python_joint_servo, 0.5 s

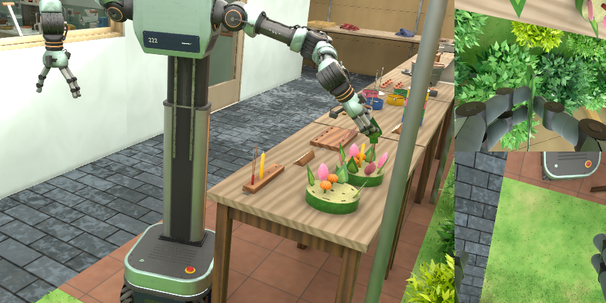R joints -32 147 125 -59 33 126, 401 -325 323, 0 0 -100, 0 100 0, 126, tips 0 -75 146, 12 74 147, -12 74 147. L joints -4 76 83 33 -95 -11, 345 770 314, -24 66 -71, -95 -3 30, 0, tips 0 9 145, 12 -7 146, -12 -7 146. Torso joints 832. Base. Camera 1820 601 763, -91 -19 -37, -23 97 6
right.servo_j([-0.555, 2.560, 2.189, -1.036, 0.571, 2.195])
right.gripper.move(0.126)
right.move_thumb(0.000, -0.075, 0.146)
right.move_index(0.012, 0.074, 0.147)
right.move_middle(-0.012, 0.074, 0.147)
left.servo_j([-0.078, 1.325, 1.448, 0.582, -1.655, -0.198])
left.gripper.move(0.000)
left.move_thumb(0.000, 0.009, 0.145)
left.move_index(0.012, -0.007, 0.146)
left.move_middle(-0.012, -0.007, 0.146)
torso.move(0.832)
base.move(0.000, 0.000, 0.000)

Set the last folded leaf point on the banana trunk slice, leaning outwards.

right.servo_j([-0.555, 2.559, 2.188, -1.036, 0.571, 2.195])
left.servo_j([-0.066, 1.096, 1.479, 0.457, -1.624, -0.328])
left.move_thumb(0.000, 0.006, 0.143)
left.move_index(0.012, -0.003, 0.145)
left.move_middle(-0.012, -0.004, 0.145)
